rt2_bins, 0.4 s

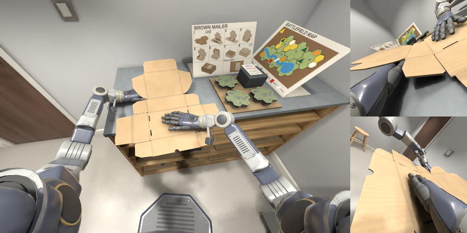R 460 2 806, 10 33 -94, 24 91 35, 31, tips 56 104 74, 27 144 96, 5 156 99, -18 147 95, -39 123 84. L 626 212 821, 22 -44 -87, -38 79 -49, 30, tips 54 -104 75, 27 -144 96, 5 -153 102, -18 -145 97, -40 -123 85. Base. Head 3 51. Camera 108 6 1366, 62 4 -78, 6 -100 0

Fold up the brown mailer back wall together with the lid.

0 128 129 128 128 129 128 215 128 128 128 128 127 129 127 126 130 128 126 129 127 128 128 111 116 142 134 130 119 178 128 128 128 128 128 128 128 128 128 128 128 128 128 128 128 128 128 128 128 128
